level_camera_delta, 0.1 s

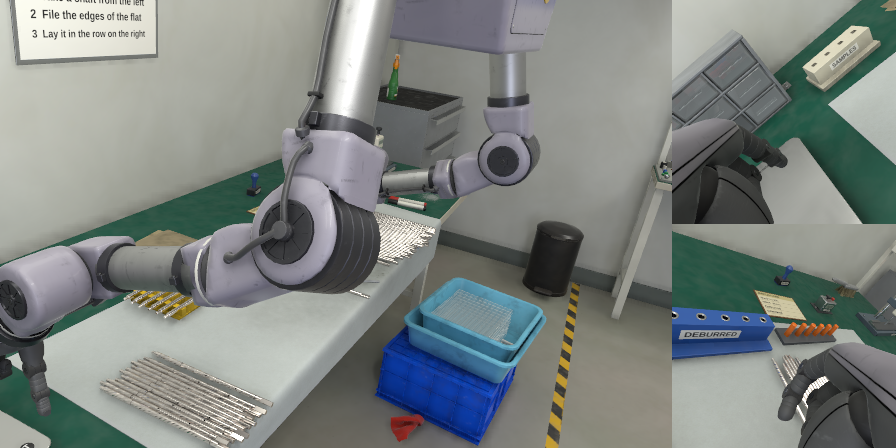R 60 517 1245, -5 100 -1, -22 0 97, 15, tips 15 25 109, 23 65 110, 5 43 74, -11 40 66, -27 38 60. L -363 516 589, 0 100 0, 87 0 -50, 72, tips 15 12 123, 26 -105 125, 5 -43 74, -11 -40 67, -27 -38 60. Base. Camera 646, 4 38 93, 99 -11 0

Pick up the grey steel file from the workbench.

R525515477499518501499t500501500i500500499m500500500r500500501l500500501 L500500500500500500499t500500500i500501500m500500500r500500500l500500501 B500500500
